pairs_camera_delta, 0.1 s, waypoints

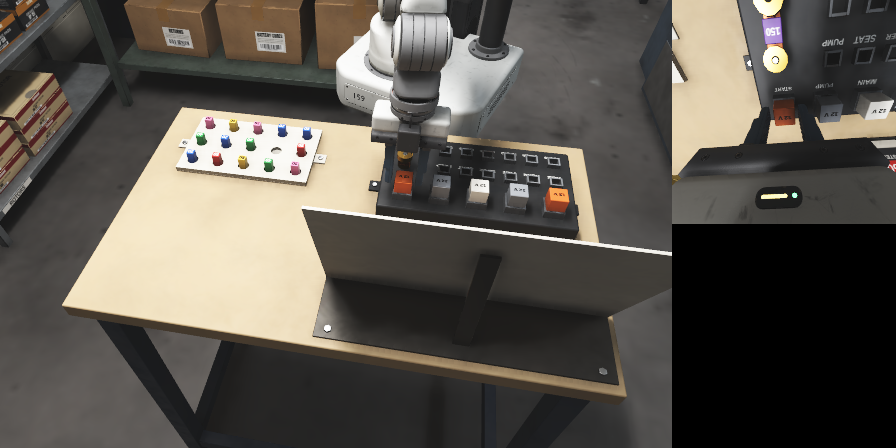R 110 -79 839, -1 71 70, 98 13 -12, 38. Base. Camera 679, -2 -65 -76

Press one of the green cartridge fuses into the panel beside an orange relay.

position x=-11 y=-20 z=-16 rotation rx=-0.1 ry=-0.3 rz=-0.8 grip=+1 | base forward=-1 left=+0 turn_left=+0.0
